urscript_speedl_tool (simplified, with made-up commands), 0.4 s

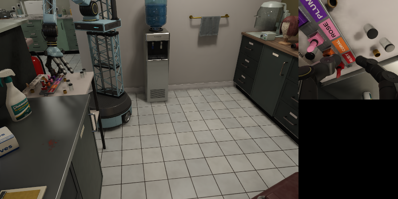R -661 515 1291, -4 97 -23, 91 -6 -41, 30, tips 0 -27 176, 30 125 157, 0 26 178, -30 124 157. Base. Camera 1486, -1 50 87, 100 2 0

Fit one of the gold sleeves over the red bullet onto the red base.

speedl(in_tool([-0.071, 0.170, 0.093, -0.11, 0.08, -0.62]), a=5)
rq_move(204)
set_thumb([0.000, 0.000, 0.000])
set_index([0.000, 0.000, 0.000])
set_middle([0.000, 0.000, 0.000])
set_ring([0.000, 0.000, 0.000])
set_base([0.000, 0.000, 0.000])
